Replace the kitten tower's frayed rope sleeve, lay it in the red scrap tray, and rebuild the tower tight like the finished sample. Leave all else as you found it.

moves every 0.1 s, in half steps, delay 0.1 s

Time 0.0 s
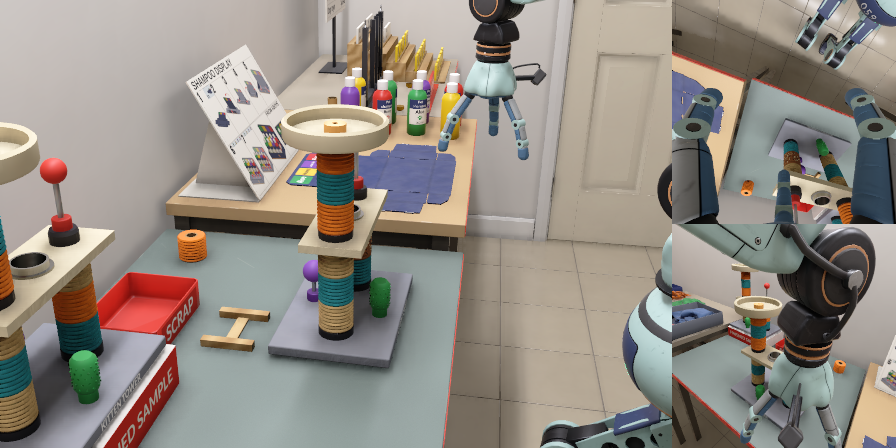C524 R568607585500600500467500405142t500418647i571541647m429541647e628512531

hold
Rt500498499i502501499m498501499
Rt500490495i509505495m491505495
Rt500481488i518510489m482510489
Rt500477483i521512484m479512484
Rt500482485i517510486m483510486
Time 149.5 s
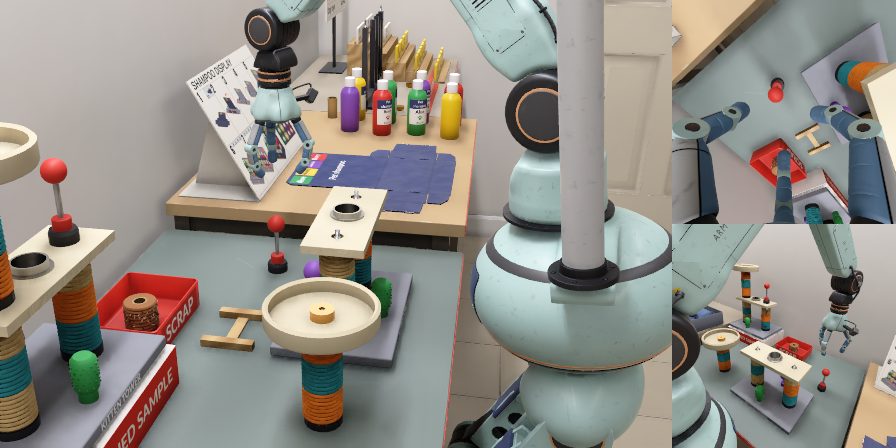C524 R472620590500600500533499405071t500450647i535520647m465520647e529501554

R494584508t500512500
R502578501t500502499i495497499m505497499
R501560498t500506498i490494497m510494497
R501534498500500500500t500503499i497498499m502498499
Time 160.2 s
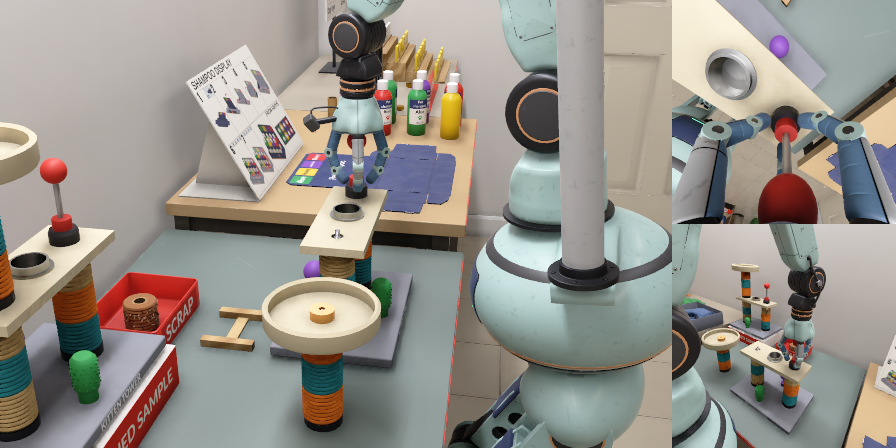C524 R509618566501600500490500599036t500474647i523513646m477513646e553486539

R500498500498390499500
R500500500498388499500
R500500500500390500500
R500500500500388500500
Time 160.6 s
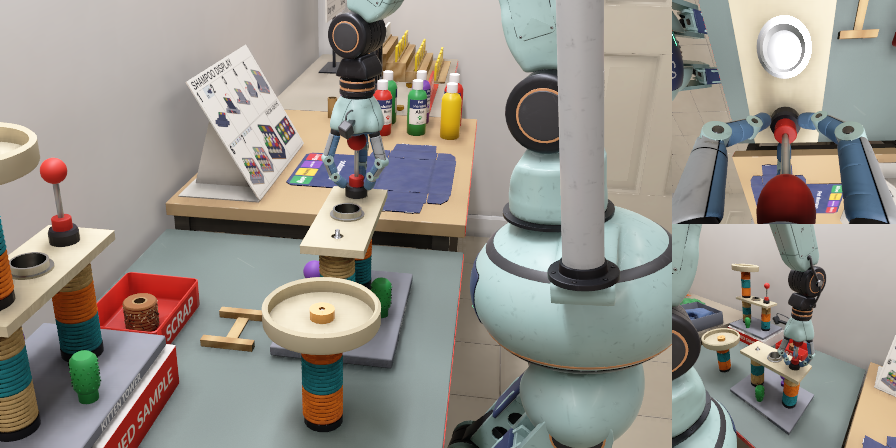C524 R509618566501600500420500560036t500474647i523513646m477513646e553486539

R500500500500388500500
R498500499498388499500
R498500499498390499500
R499500502500390500500
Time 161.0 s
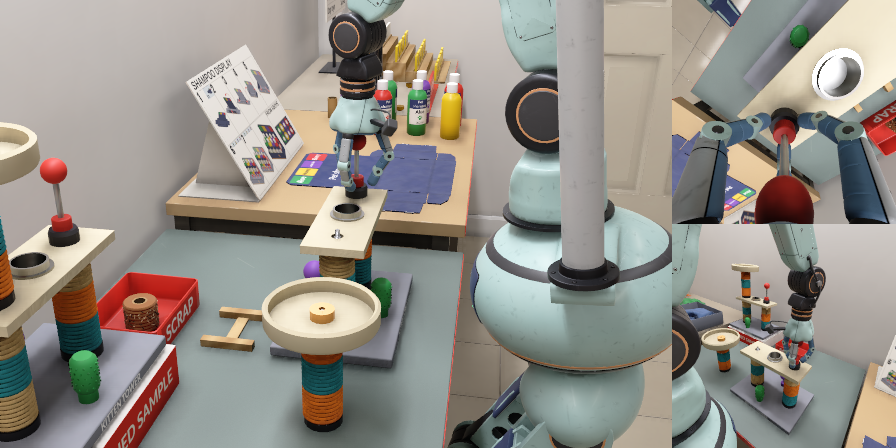C524 R509618566500600500402500481036t500474647i523513646m477513646e553486539

R499500502500388500500
R500500500500390500500
R500500500500390500500
R500500500500390500500
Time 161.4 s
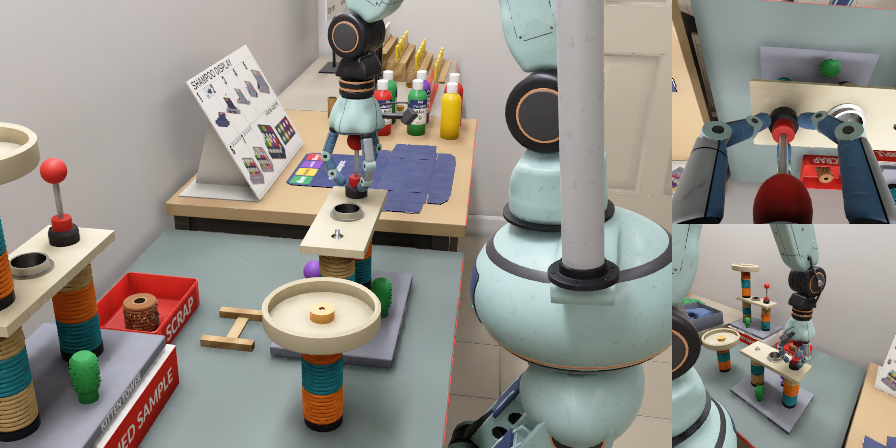C524 R509618566500600500447500415036t500474647i523513646m477513646e553486539

R500500500500390500500
R500500500500390500500
R500500500498390499500
R500500500498396499500
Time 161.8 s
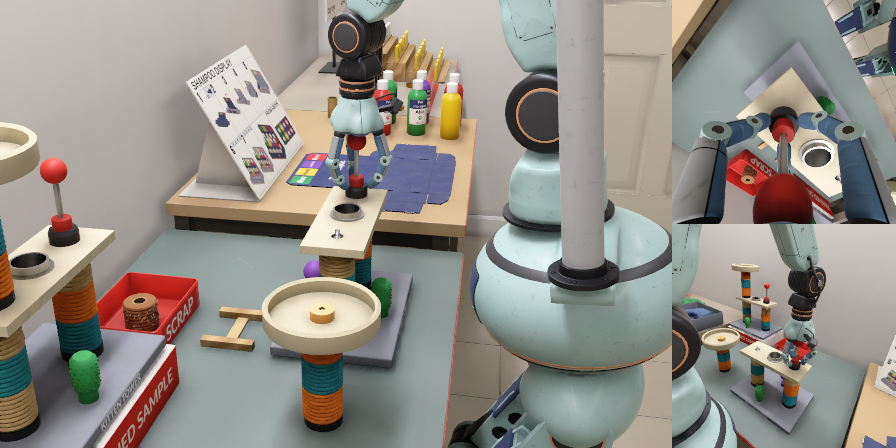C524 R509618566500600500526500403036t500474647i523513646m477513646e553486539

R500500500500434500500
R500500500502476501500
hold
Rt500506500i495497500m505497500
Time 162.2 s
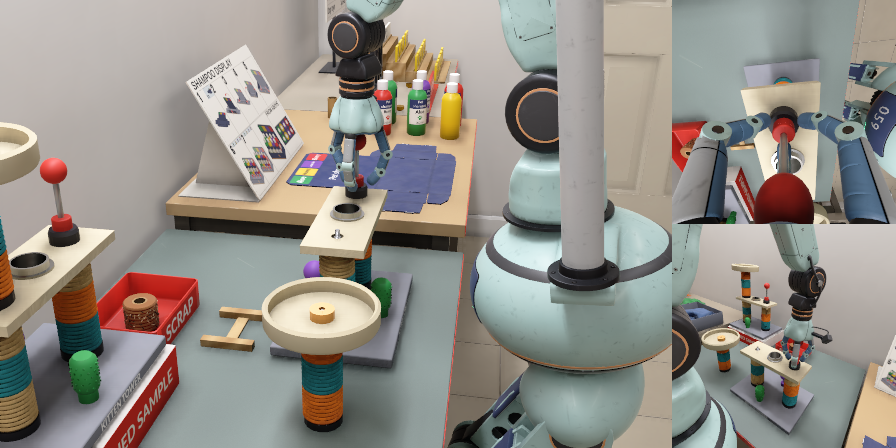C524 R509618566500600500569500428036t500474647i523513646m477513646e553486539

Rt500512500i490494500m510494500
Ri490494500m510494500
Rt500504498i496497498m504498498
Rt500506496i493495495m507496495
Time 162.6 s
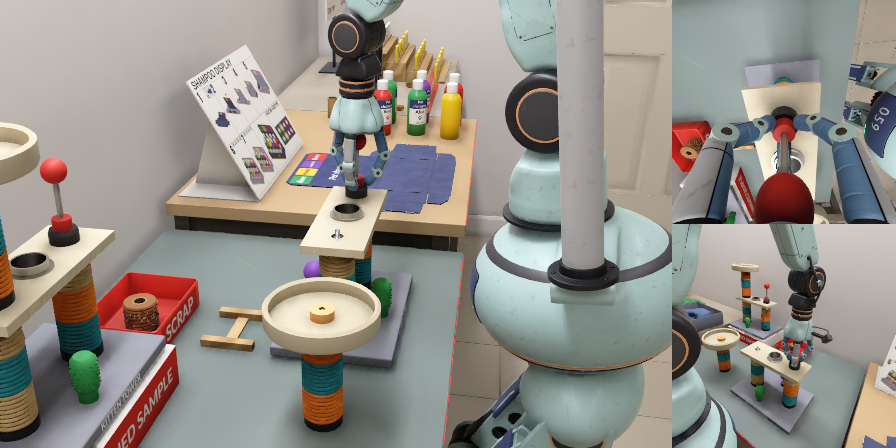C524 R509617566500600501569500428023t500481648i517510647m483510647e553486539

Rt500507496i492495495m508496495
R500502500500508500500t500508497i491495496m509495496
R500502500500546500500
R500502500500586500500
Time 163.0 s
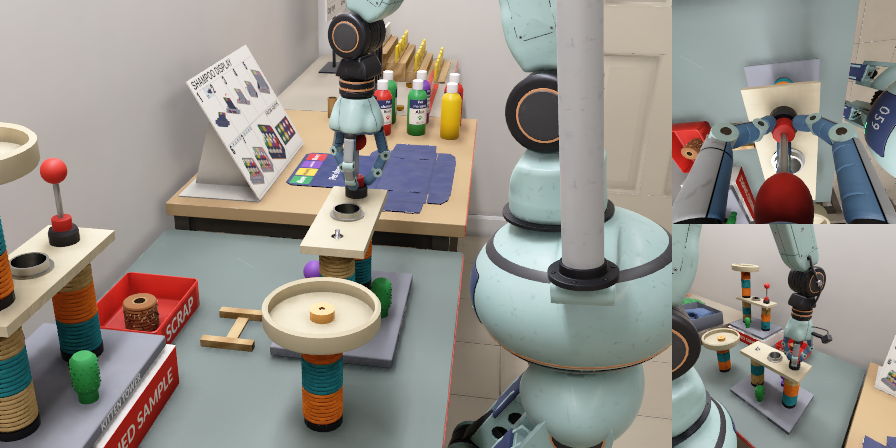C524 R509618566500600501568500426023t500482646i517510646m483510646e553486539

R500502500500608500500
R500502500500610500500
R502502501500610500500
R502502501500610500500
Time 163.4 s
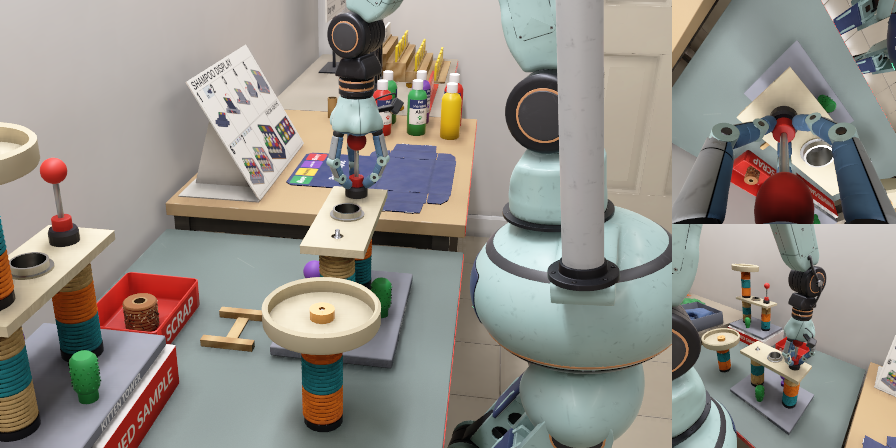C524 R509618566500600500503500400022t500482647i518509646m484510646e553486539

R500502500500612500500
R500502500500614500500
R501502498500612500500
R501502498501612498500
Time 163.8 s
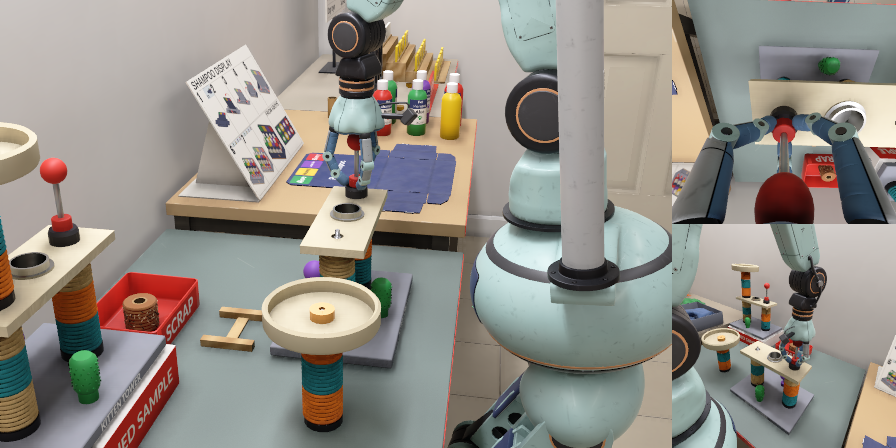C524 R509618567500600500429500429022t500482647i518510646m484510646e553486540

R501502498501612498500
R501502498500610500500
R501502498500610500500
R501502498500610500500
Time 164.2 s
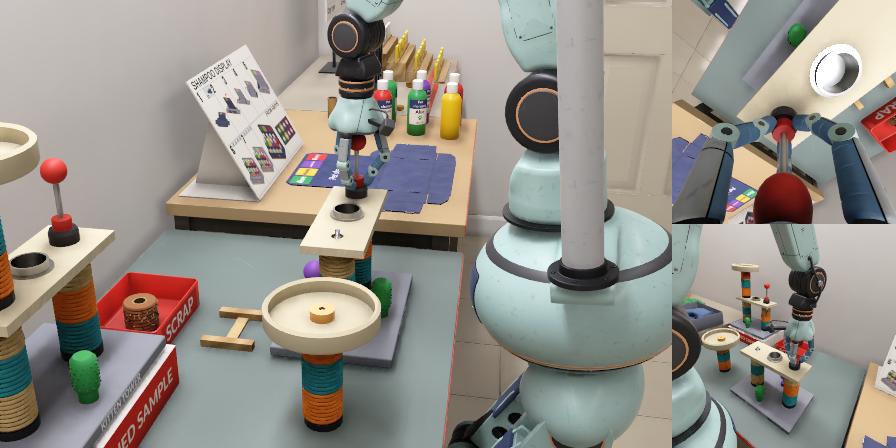C524 R509618566500600500400500505022t500482647i517510646m483510646e553486539

R501502498500612500500
R501502498500614500500
R500502500500610500500
R500502500500612500500
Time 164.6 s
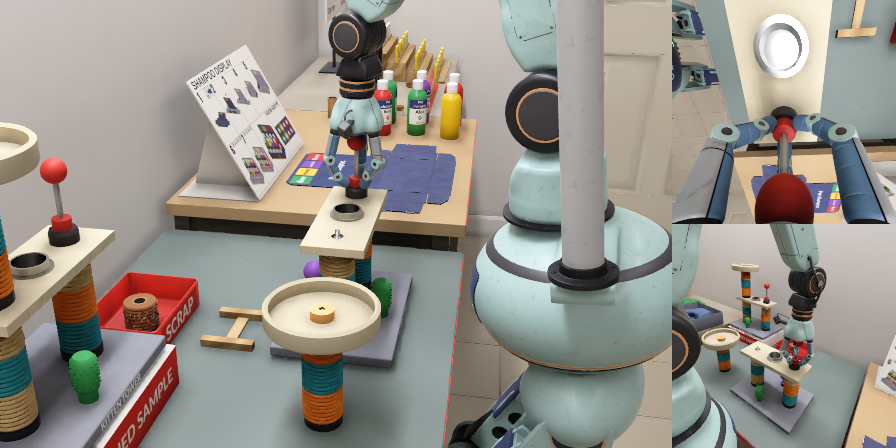C524 R509618566500600500435500576022t500482647i517510646m483511647e553486539

R500502500500610500500
R500502500500612500500
R500502500500614500500
R500502500500612500500
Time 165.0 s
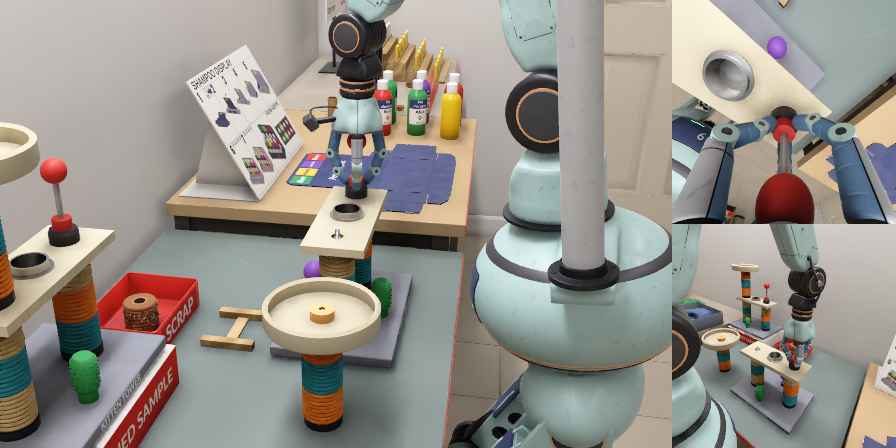C524 R509618566500600501512499599022t500482647i517510647m483511646e553486539

R500502500500610500500
R500502500500612500500
R500502500500612500500
R500502500500612500500
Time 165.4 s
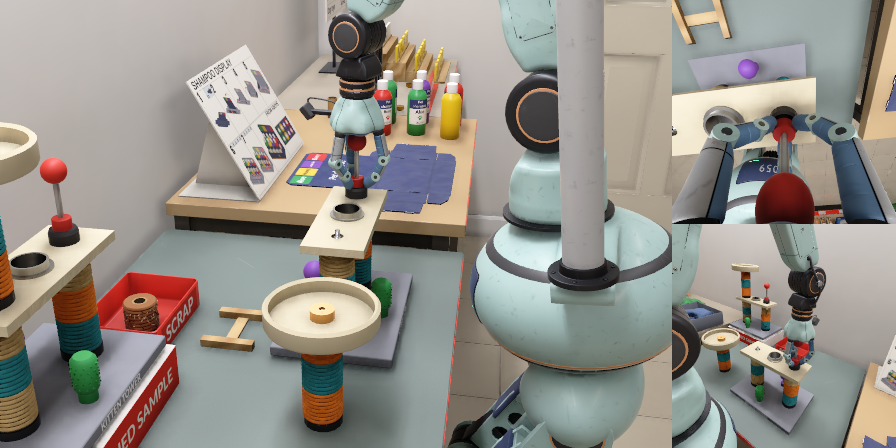C524 R509618566500600501581500559022t500482647i518510647m483511646e553486539

R500502500500610500500t500503498i494497497m505496497
R500502500500604500500t500497499i500501499m499500499
R500502500500566500500t500493500i504503500m495502500
R500502500500524500500t500492500i505504500m494503500
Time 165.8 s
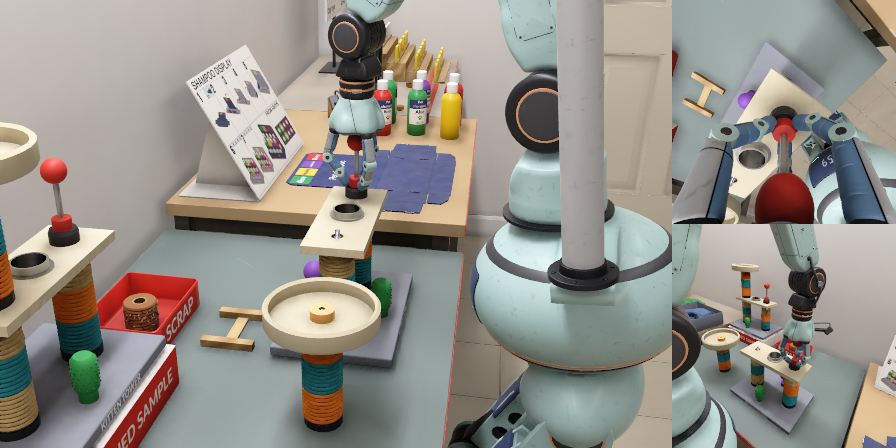C524 R509618566500600500598500482023t500481646i518509646m483511646e553486540

hold
hold
R500500500500454500500
R500500500500408500500
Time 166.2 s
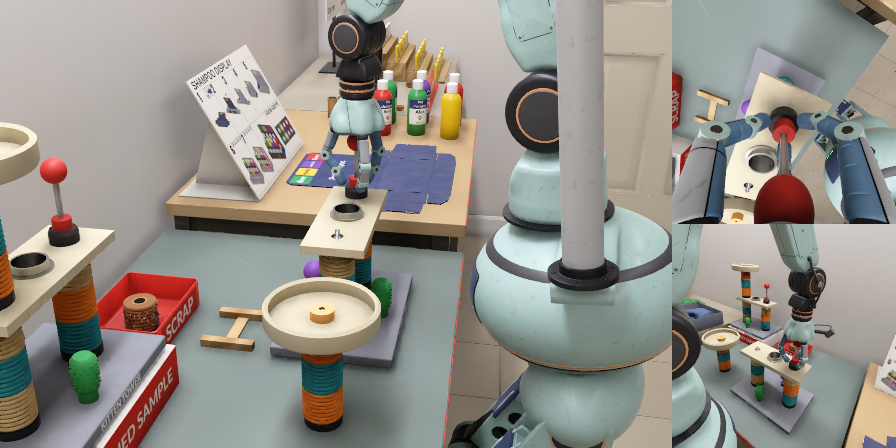C524 R509618566500600500596500472036t500474646i522513646m478513646e553486540

R500500500500388500500t500501500
R500500500500388500500
R500500500500392500500
R500500500498392499500
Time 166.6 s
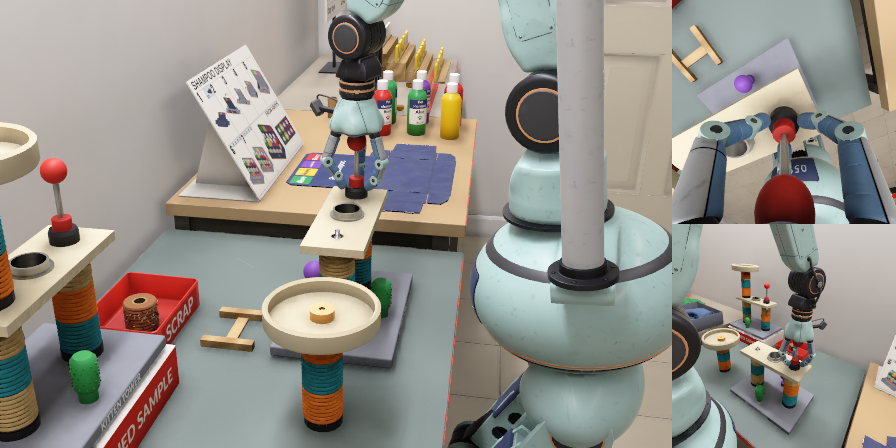C524 R509618566500600501589500545036t500474646i523513646m478514646e553486540

R500500500498390499500
R500500500500388500500
R500500500500390500500
R500500500500388500500
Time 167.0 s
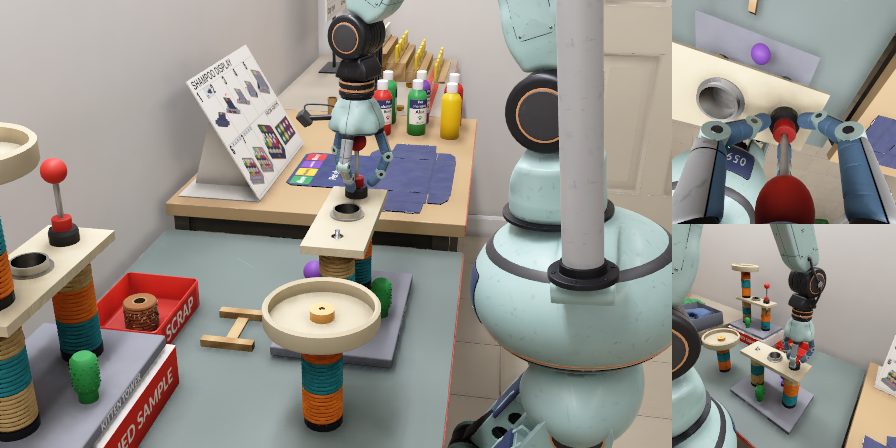C524 R509618566500600500529500596036t500474646i523513646m478514646e553486540

R500500500498390499500
R500500500498388499500
R500500500500390500500
R500500500500392500500
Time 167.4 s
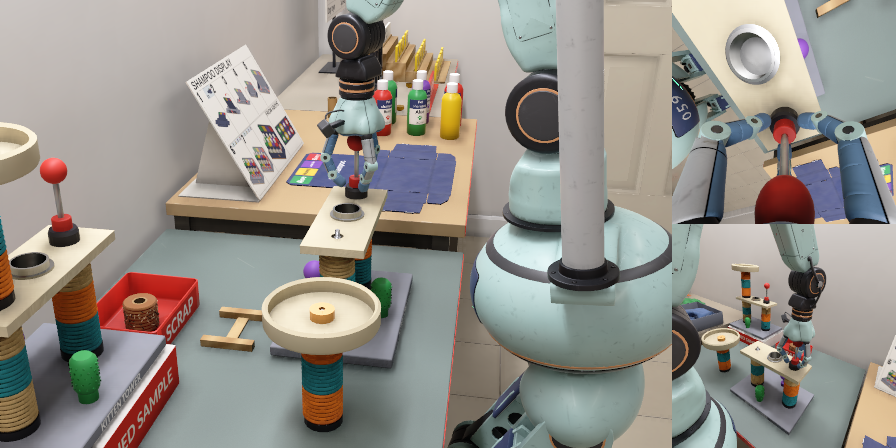C524 R509618566500600500449500586036t500474646i523513646m478514646e553486540

R500500500500388500500
R500500500498390499500
R500500500498392499500
R500500500500388500500
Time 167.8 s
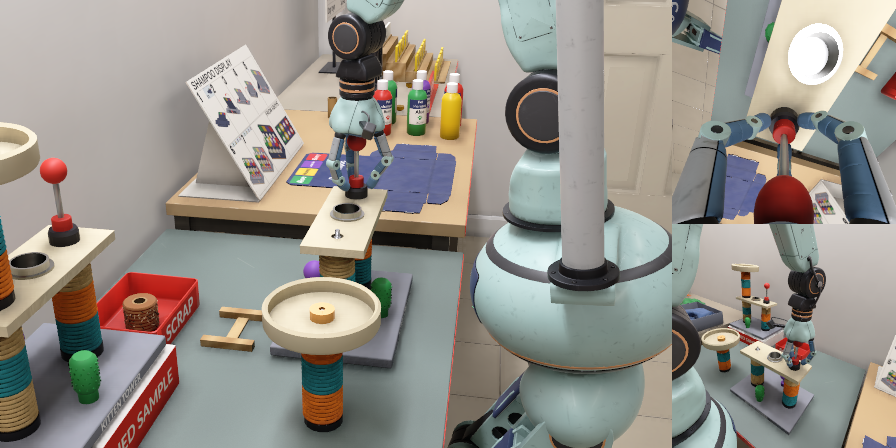C524 R509618566500600500402500522036t500474646i523513646m478514646e553486540

R500500500500388500500
R500500500500390500500
R500500500500390500500
R500500500500390500500
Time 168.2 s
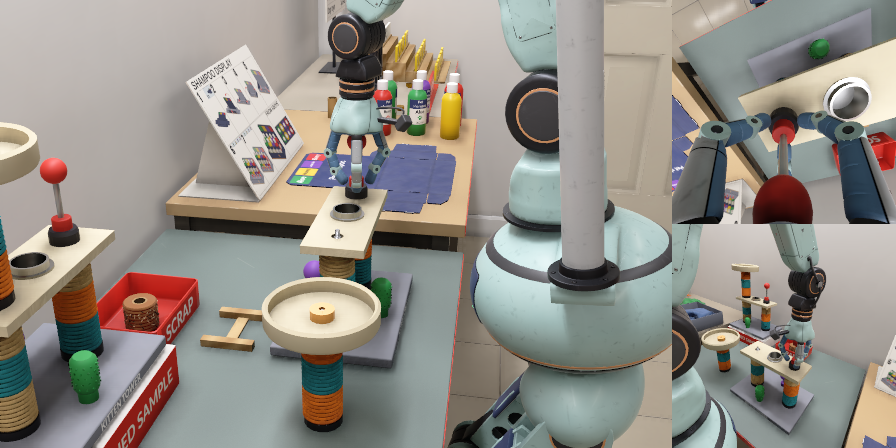C524 R509618566500600500418500443036t500474646i523513646m478514646e553486540

R500500500500390500500
R500500500500390500500
R500500500500388500500
R500500500500390500500
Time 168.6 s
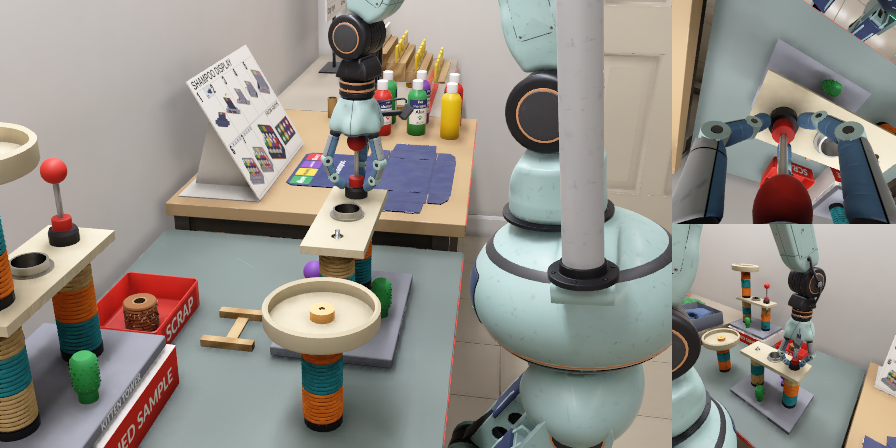C524 R509618566500600500486500401036t500474646i523513646m478514646e553486540

R500500500500390500500
R500500500500400500500
R500500500500438500500
R500500500500476500500
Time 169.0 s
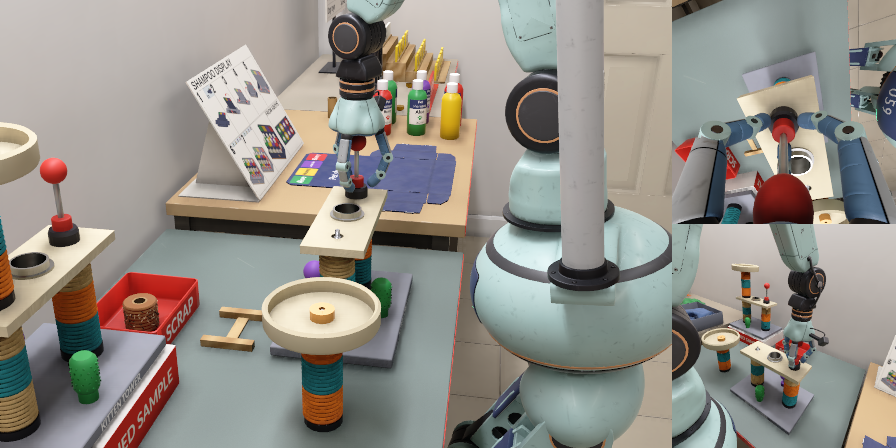C524 R509618566500600500561500421036t500474646i523513646m478514646e553486540

hold
Rt500505500i496497500m504497500
Rt500511500i490494500m509494500
Rt500511500m509494500
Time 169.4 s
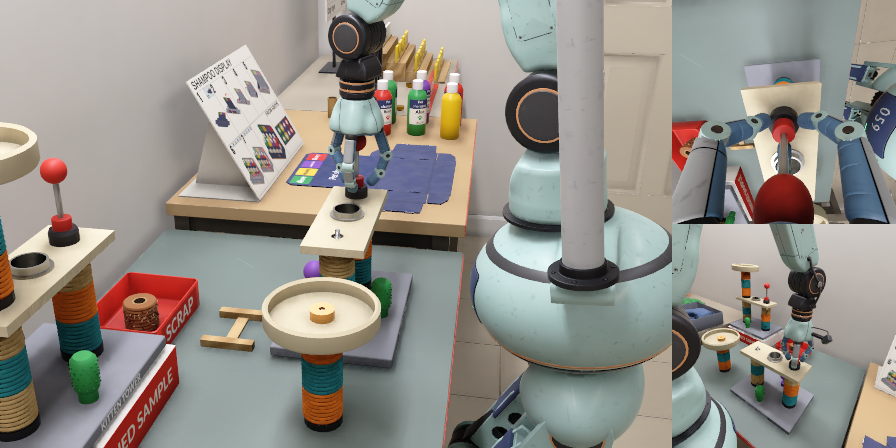C524 R509618566500600500570500428035t500475646i522513646m478513646e553486540

Rt500502499i497499499m503498499
Rt500503497i494497496m505497496
Rt500504497i493496496m506497496
R500502500500508500500t500507498i492496497m508496497
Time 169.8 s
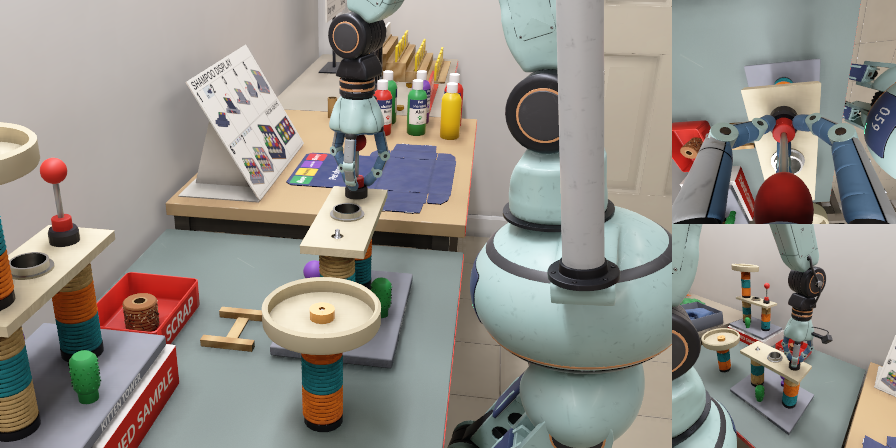C524 R509618566500600500569500428024t500480646i517510646m483510646e553486539

R500500500500546500500i492495497
R500500500500588500500t500506498
R500502500500608500500
R500502500500610500500
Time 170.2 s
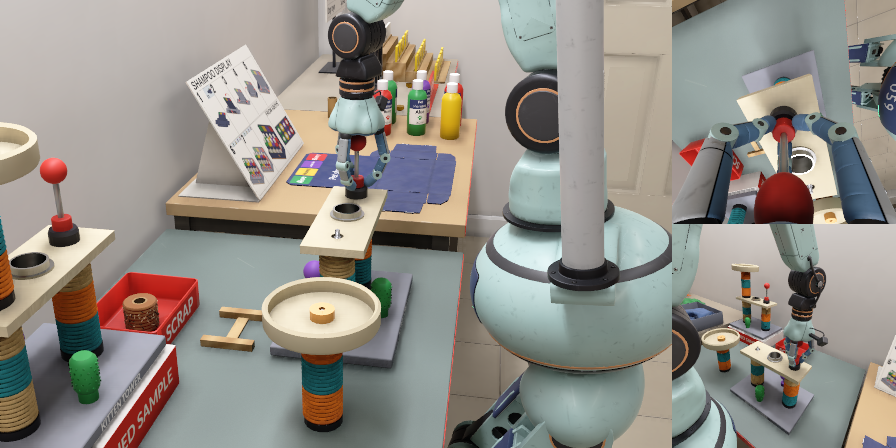C524 R509618566500600500542500409023t500481646i518509646m484511646e553486539

R500502500500612500500
R500502500500610500500
R502502501501610498500
R502502501501610498500
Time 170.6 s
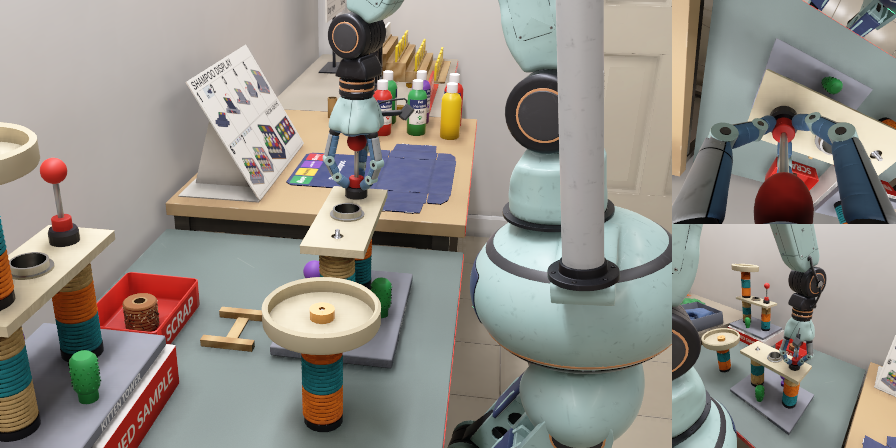C524 R509618566500600500462500408023t500481646i518509646m484510646e553486540

R500502500500612500500
R501502498500610500500
R503502499500610500500
R501502498501610498500
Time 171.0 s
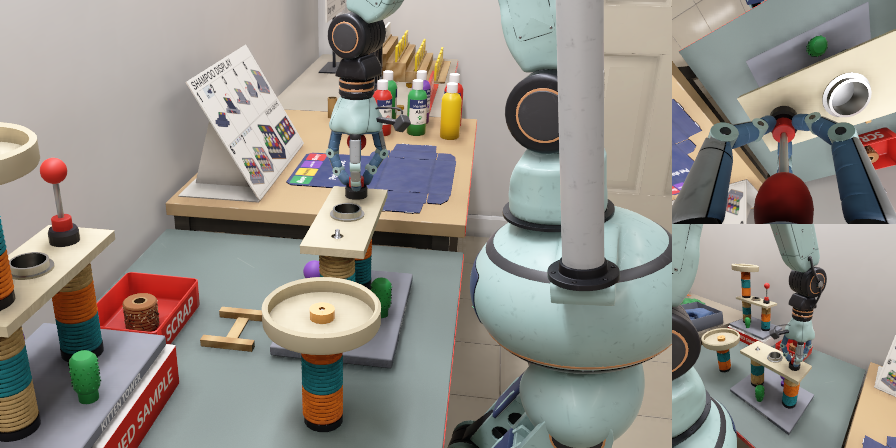C524 R509618566500600500406500465023t500481646i518509646m484511646e553486540

R501502498501612498500
R501502498500612500500
R501502498500610500500
R501502498500612500500
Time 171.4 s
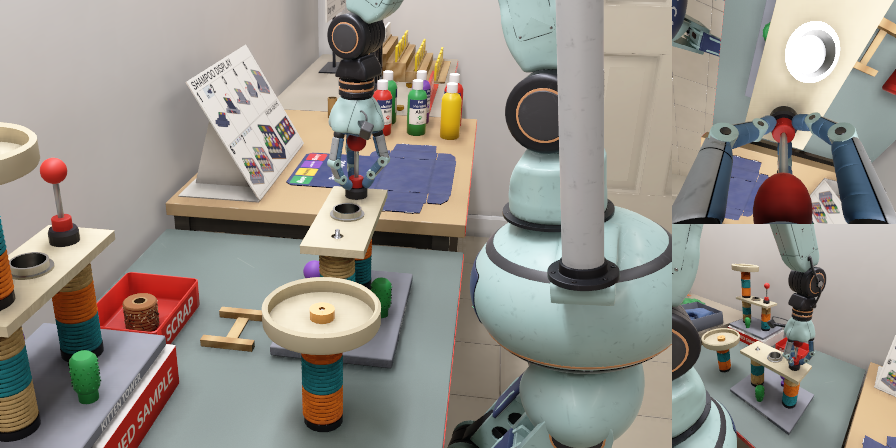C524 R509618567500600500410500544023t500481646i518509646m483511646e553486540

R501502498500612500500
R501502498500610500500
R501502498500610500500
R500502500500612500500
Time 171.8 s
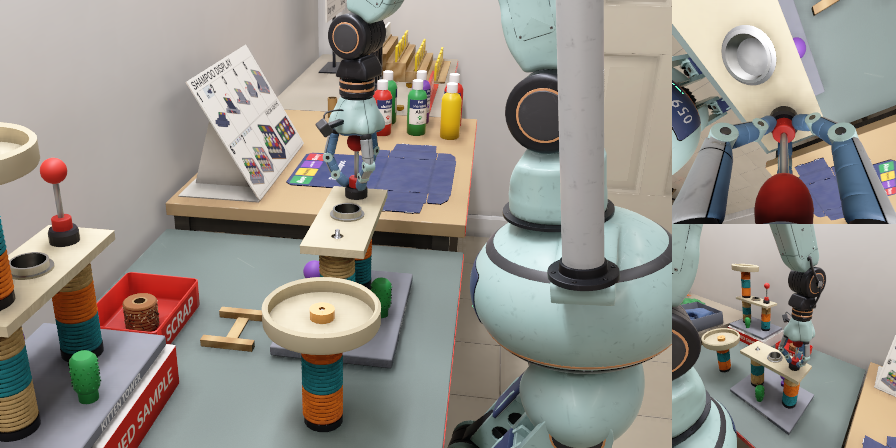C524 R509618567500600501471499596023t500482646i518509647m484511647e553486540

R500502500500612500500
R500502500500612500500
R500502500500612500500
R500502500500612500500
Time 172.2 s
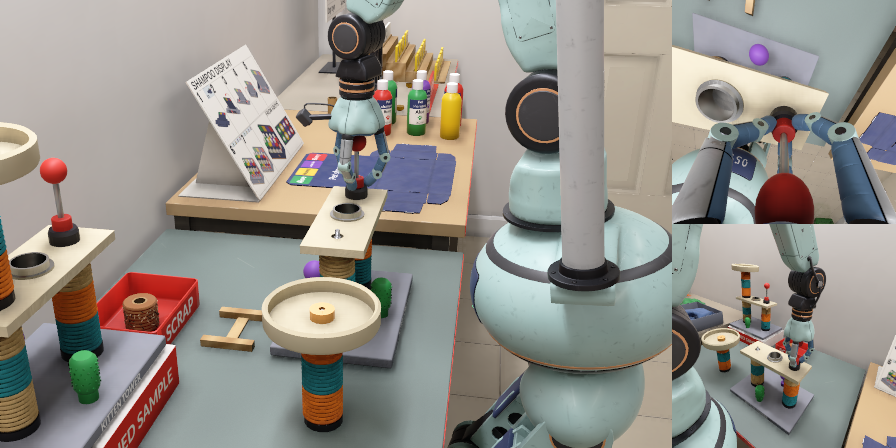C524 R509618567500600501551499586023t500482646i518509647m484511646e553486540

R500502500500610500500
R500502500500610500500
R500502500500610500500t500502498i494498497m504496497
R500502500502604501500t500497500i500502499m498500499
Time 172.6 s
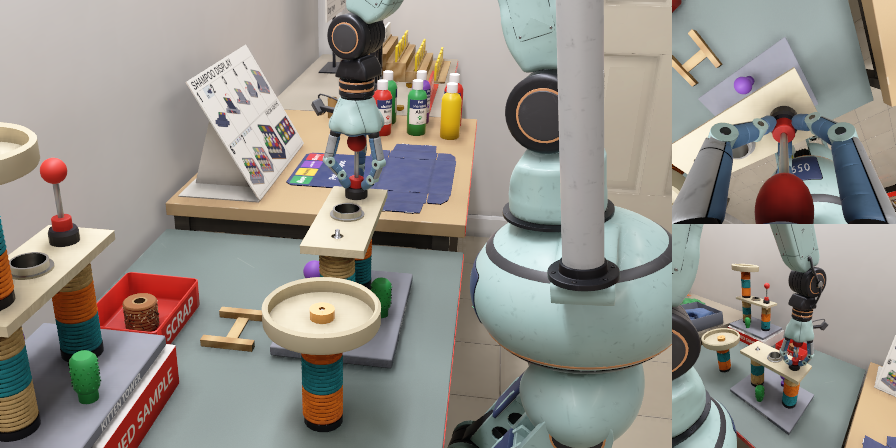C524 R509618566501600500598499521023t500482646i518509647m484511646e552486540

R500502500502564501500t500493500i504504500m494502500
R498502499500524500500t500493501i505505501m494503501
Rt500494501
Rt500498500i503501500
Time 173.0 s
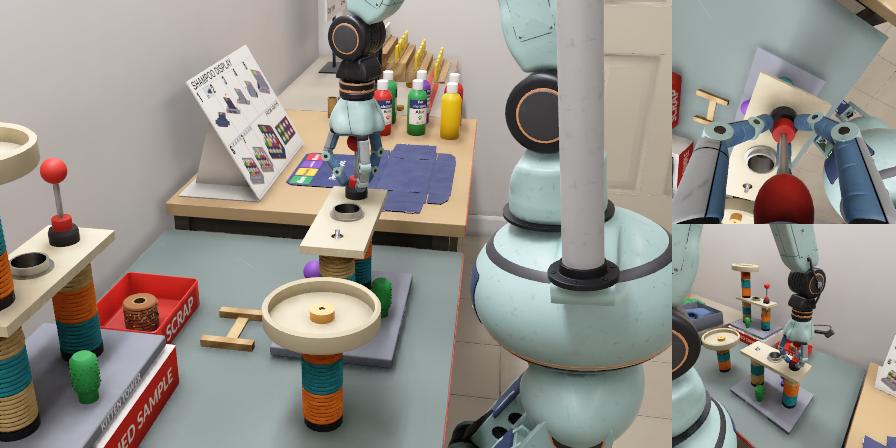C524 R509618566500600500596500472031t500476646i520512646m480512646e552486540

R500500500500492500500i501500500m499500500
R500500500500454500500
R500500500500412500500
R500500500500392500500
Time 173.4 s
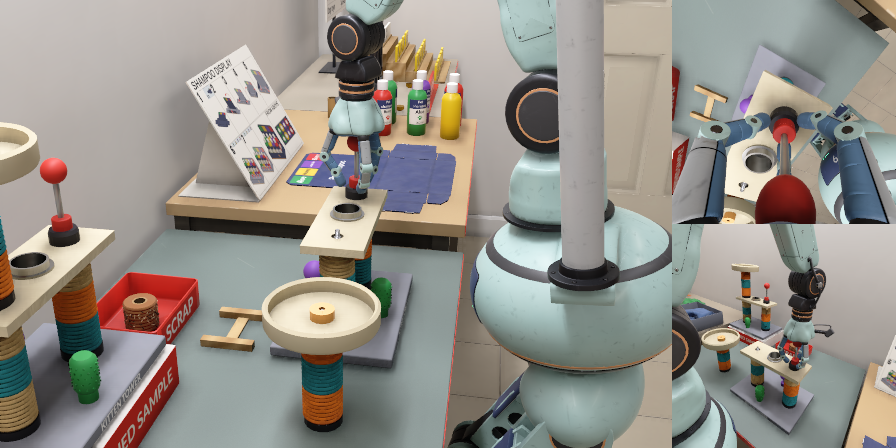C524 R509618566500600500599500485036t500474646i523513647m478513647e552486540

R500500500500390500500
R500500500498390499500
R500500500498390499500
R500500500498388499500
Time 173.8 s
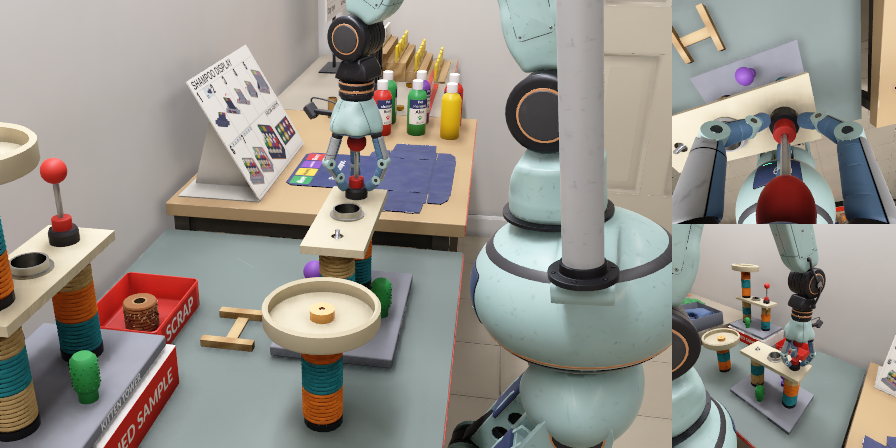C524 R509618566501600501579499561036t500474646i523513647m477513647e552486540

R500500500499390502500
R500500500499390502500
R502500501500388500500
R502500501500388500500
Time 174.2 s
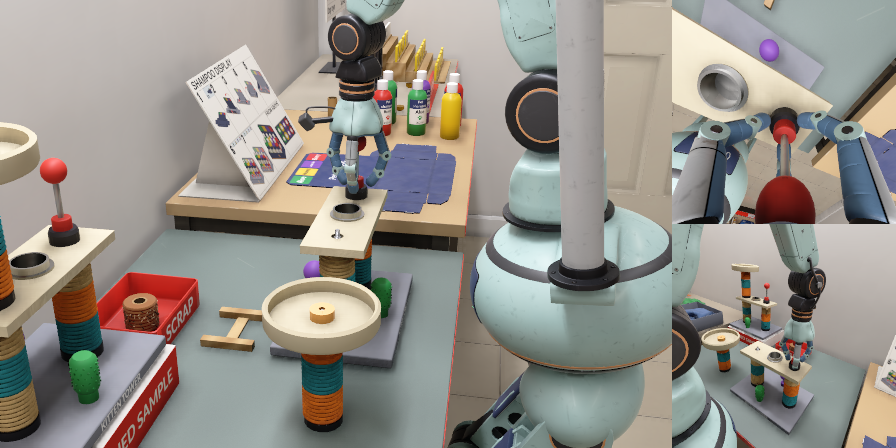C524 R509618566500600500509500600036t500474646i523513647m477513647e552486540

R500500500500390500500
R500500500500392500500
R500500500498388499500
R500500500499390497500
